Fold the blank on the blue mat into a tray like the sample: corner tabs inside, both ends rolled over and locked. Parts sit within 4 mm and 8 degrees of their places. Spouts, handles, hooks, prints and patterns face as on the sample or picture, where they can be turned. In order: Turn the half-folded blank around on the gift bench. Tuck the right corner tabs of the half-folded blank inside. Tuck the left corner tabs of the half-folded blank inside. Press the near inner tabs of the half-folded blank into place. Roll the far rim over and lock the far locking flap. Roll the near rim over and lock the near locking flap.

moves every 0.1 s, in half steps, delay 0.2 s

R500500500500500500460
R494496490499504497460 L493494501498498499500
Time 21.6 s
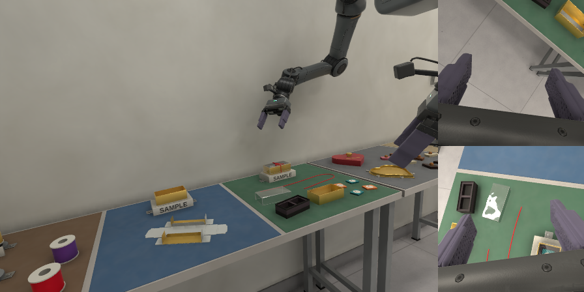C511 R551529479453574452433505574094e652467544 L589534360467584543567489573094e683462318

R485490476498508495460 L482488499499494497500
R471482457496516491460 L466476500498486495500
R461478441491528486460 L454468498498480490500
R454472430487538482466e457546432 L445462498500472487500
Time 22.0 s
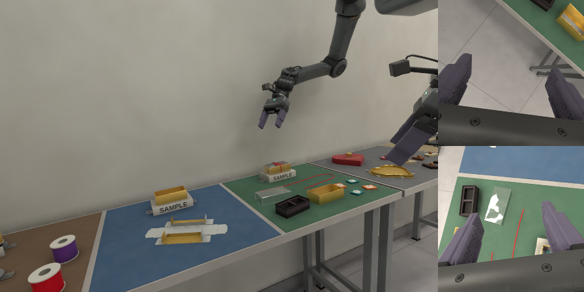C511 R548528476453575454437507577067e650468543 L586532360467585541564488576094e681462318

R449470421484548475500e451550410 L440458497501464485500
R447470417480556473500e448546397 L437454498501458485500
R448468420477560474500e453540389 L436454497502454483500
R451468422474564472500e460532383 L439456499504452484500e428472507
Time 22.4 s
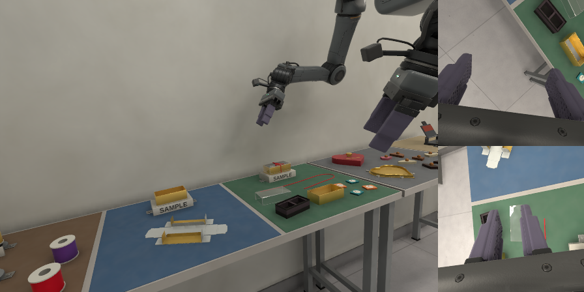C511 R540523462451578460461522589026e640477528 L575524360467588535546483587094e670462320

R449468422471568473500e463520387 L439458499506450485500e428452491
R450470423470570475500e462508405 L440458497506446485500e430446492
R453472427469574477500 L444458499508444486500e431444497
R454472430468576476500 L444460499508442486500e435446503
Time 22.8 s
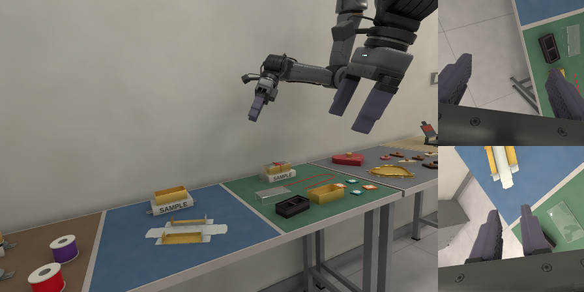C511 R526515442450581469521545587026e631484503 L559513359467591524504476597094e654456322

R455472431467578478500 L445462498507440488500e435448511
R457472432465582481500 L446462498508438489500e439446513
R457474436464584483500 L449462498507438490500e442448519
R459474437464586483500 L452464497509436491500e446452525
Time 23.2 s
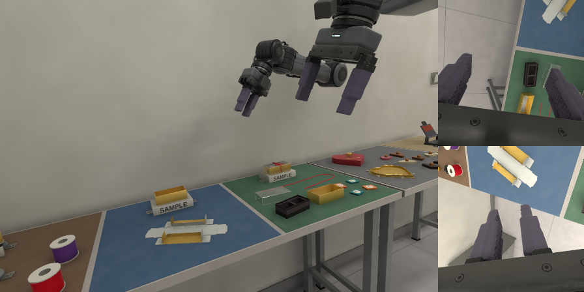C511 R516508425450584478571554544026e619482488 L547504359468594514459472587094e639444322

R458474439461590484500 L451464499508434493500e449458532
R460476442459592487500 L454466498509432496500e450458534
R463476446460592490500 L457468500509430496500e457462538
R465478447459594492500 L459470496510430498500
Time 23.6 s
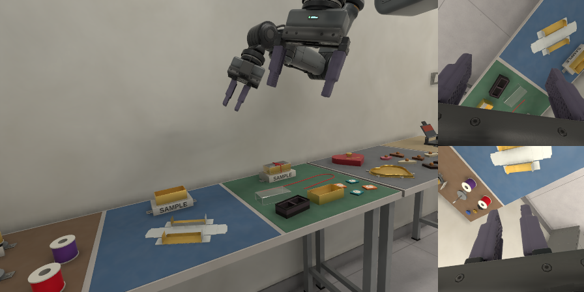C511 R507503411450586488585546473026e604475475 L536496358469595505421471554094e626434328

R467480451456596492500 L460472499509428500500
R474482456459592496500 L467476498509432500500
R478484465462586498500 L473480499508438502500
R485490476469570499500 L481486497505448503500
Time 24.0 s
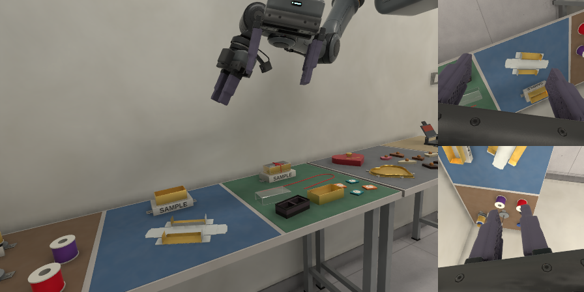C511 R499498400450586497542522412026e595462456 L527490358470595495405470502094e617427337

R491494486478552499500 L488490501505460503500
R497498494487532500500e494482486 L494496499504476502500
R499500497495512502500
hold
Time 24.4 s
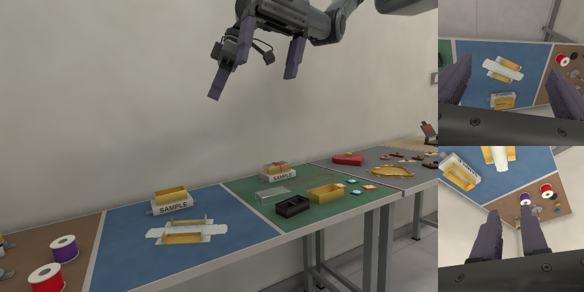C511 R496496395450587503496501400026e593449443 L523487358471595489411469467094e613423344

R500500500
hold
hold
B501498500
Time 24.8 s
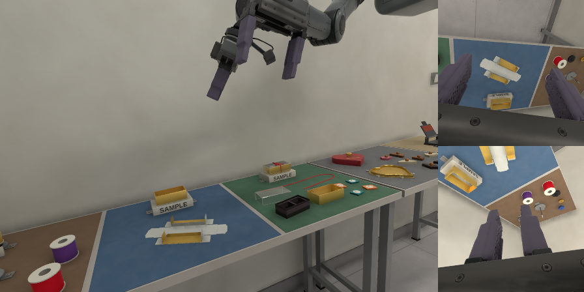C511 R496496395450586503493500400026e592449443 L523487357471595489411469465094e613423344

B504490500
B509476501
L497498505 B513464501
B515459501
B513462501
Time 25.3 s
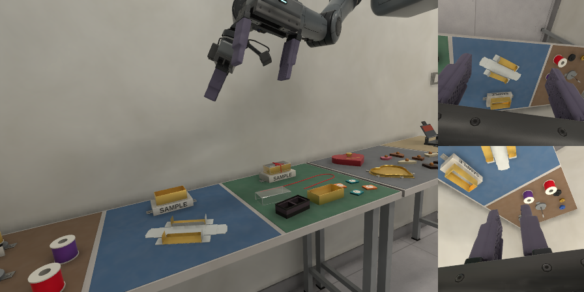C511 R493496398450587503493500400026e589449447 L520487361471595489411469466094e609423348

B509474501
hold
hold
hold
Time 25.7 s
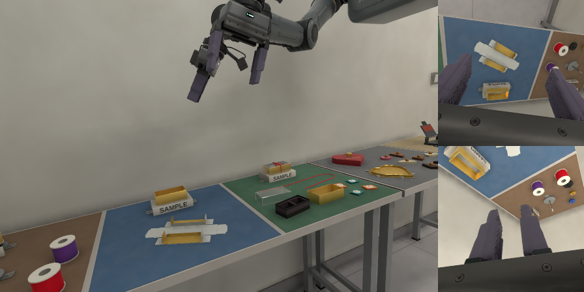C511 R481496412450586503494500400026e578449459 L508487374471595489411469465094e598423361

hold
hold
hold
hold
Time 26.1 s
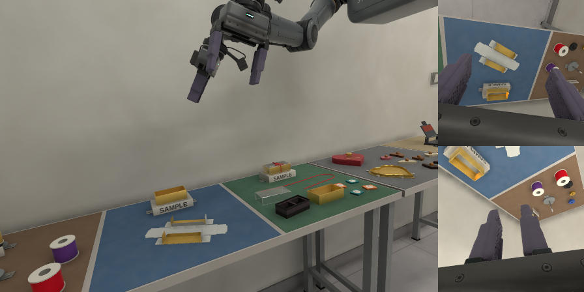C511 R482496411450587503494500400026e578449459 L509487373471595489411469465094e599423361

R500504500 L500504500
R500512500e500512500 L500512500e500512500
R500520500e500522500 L500520500e500522500
R502528501e500530500 L500526500e500528500
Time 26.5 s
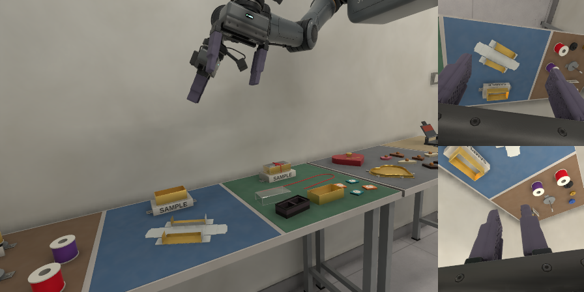C511 R482497411450586503494500400026e578449459 L509487373471595489411469465094e599424361

R500532500e500534500 L500532500e500532500
R500540500e500538500 L500540500e500538500
R500546500e500540500 L500546500e500542500
R500550500e503542499 L500550500e502544501
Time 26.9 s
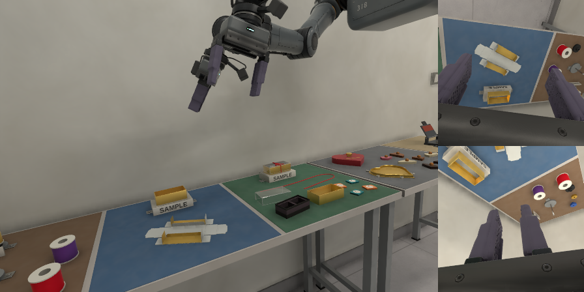C511 R482504411450587503494500400026e578456459 L509494373471595489411469465094e599430361

R500546500e500540500 L500546500e502544501
R501540498e500538500 L500540500e500540500
R500534500e500538500 L500534500e500536500
R500536500e500538500 L500534500e500536500
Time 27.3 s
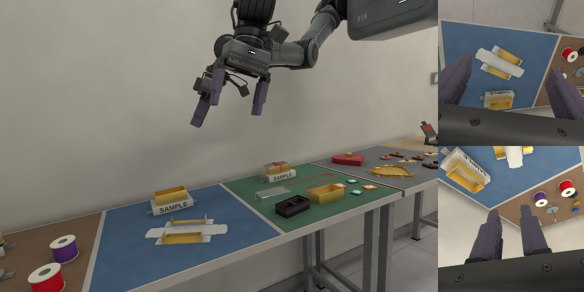C511 R482514411450587503494500400026e578465459 L509505373471595489411469465094e599439361

R500536500e500538500 L500536500e500536500
R500538500e500538500 L500538500e500538500
R500538500e500538500 L500538500e500538500
R500536500e500538500 L500538500e500538500
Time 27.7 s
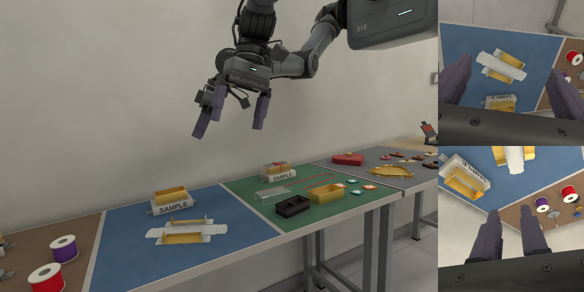C511 R482522411450586503494500400026e578473459 L509513373471595489411469465094e599448361

R500540500e500540500 L500540500e500540500
R500540500e500540500 L500540500e500540500
R500538500e500538500 L500538500e500538500
R500536500e500538500 L500536500e500538500
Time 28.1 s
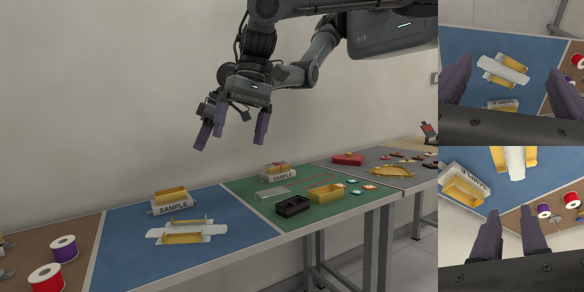C511 R482531411450586503494500400026e578482459 L509522373471595489411469465094e599457361

R500538500e500538500 L500536500e500538500
R500538500e500538500 L500538500e500538500
R500536500e500538500 L500538500e500538500
R500540500e500538500 L500540500e500538500
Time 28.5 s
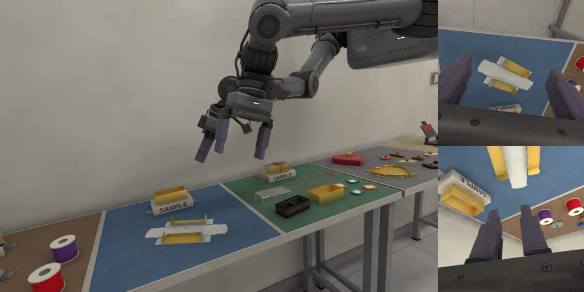C511 R482540411450587503494500400026e578491459 L509531373471595489411469465094e599465361

R500540500e500538500 L500538500e500538500
R500538500e500538500 L500536500e500538500
R500534500e500538500 L500536500e500538500
R500536500e500538500 L500538500e500538500
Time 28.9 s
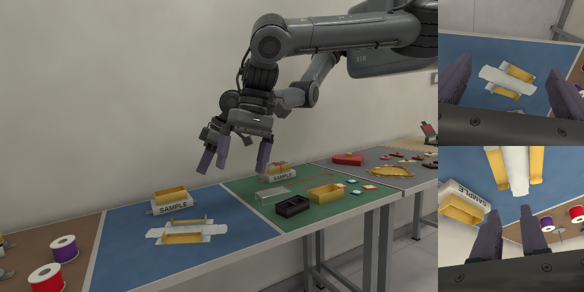C511 R482549411450587503494500400026e578499459 L509539373471595489411469465094e599474361

R500540500e500538500 L500540500e500538500
R500538500e500538500 L500536500e500536500
R500538500e500538500 L500536500e500538500
R498536499e500538500 L500536500e500538500
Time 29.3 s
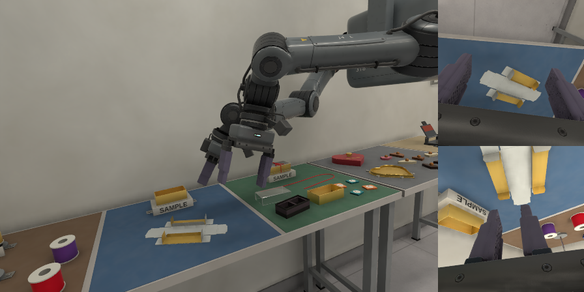C511 R482556411450586503494500400026e578508459 L509547373471595489411469465094e599482361

R500538500e500540500 L500538500e500538500
R500538500e500540500 L500540500e500540500
R500540500e500540500 L500542500e500540500
R500540500e500540500 L500540500e500540500
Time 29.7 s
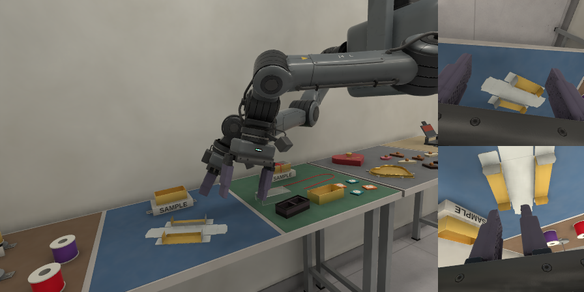C511 R482566411450586503494500400026e578516459 L509556373471595489411469465094e599491361

R500538500e500540500 L500536500e500538500
R500530500e497538501 L500530500e498536499
R500522500e497532501 L500522500e498528499
R500514500e500520500 L500514500e500518500
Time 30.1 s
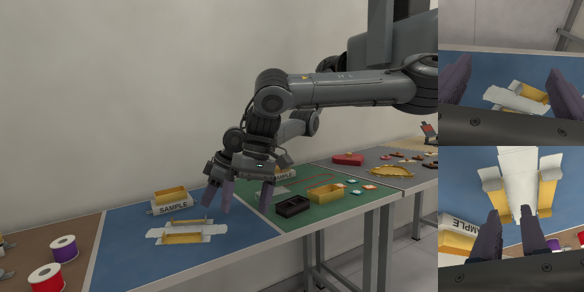C511 R482574411450587503494500400026e578525459 L509565373471595489411469465094e599500361

R500506500 L500508500
L500504500
hold
hold
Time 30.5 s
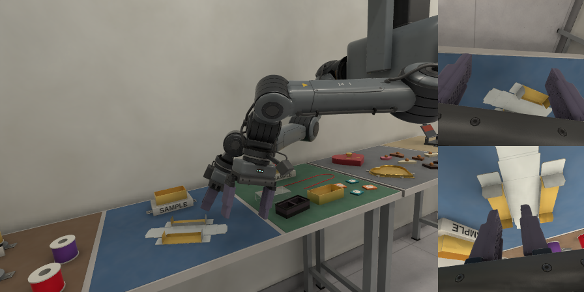C511 R482576411450586503494500400026e578530459 L509567373471595489411469465094e598504361

R500502500
hold
R494506503500500496500
R487514507499500488500
R482522508500500484500
R477524508500500484500
